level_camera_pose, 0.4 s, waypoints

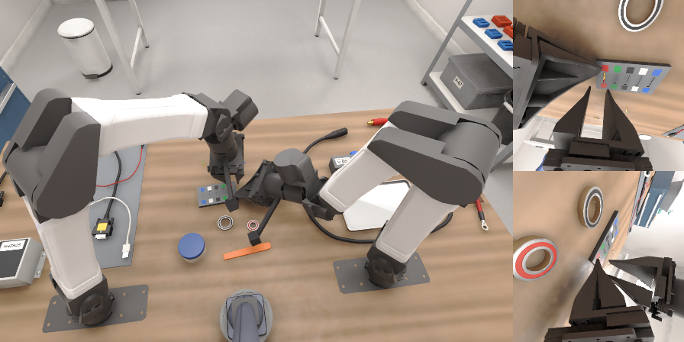R -47 618 366, -74 47 48, -57 -82 -6, 0. L -62 601 398, 7 96 29, -100 8 -1, 26. Camera 1455, 0 81 58, 100 0 0
R488655341426547548443418494000 L484650349507596529400508499026

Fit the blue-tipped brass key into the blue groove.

R488654341426547548443418493000 L486648360513597519411502546026
